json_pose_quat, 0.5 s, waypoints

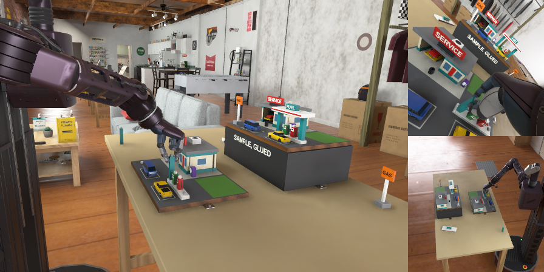R 428 -257 933, 4 1 -100, 98 20 5, 3, tips 13 28 104, 13 49 105, 6 38 52, -9 35 47, -18 35 43. Base. Camera 384 -1007 1187, 16 96 -25, 99 -16 3
{"arm": {"position": [0.428, -0.257, 0.933], "rotation": [0.014, 0.632, 0.774, 0.018], "gripper": 0.003, "thumb": [0.013, 0.028, 0.104], "index": [0.013, 0.049, 0.105], "middle": [0.006, 0.038, 0.052], "ring": [-0.009, 0.035, 0.047], "little": [-0.018, 0.035, 0.043]}, "base": [0.000, 0.000, 0.000]}

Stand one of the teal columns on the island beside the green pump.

{"arm": {"position": [0.427, -0.256, 0.931], "gripper": 0.008, "thumb": [0.013, 0.024, 0.104], "index": [0.012, 0.054, 0.105], "little": [-0.018, 0.035, 0.042]}}
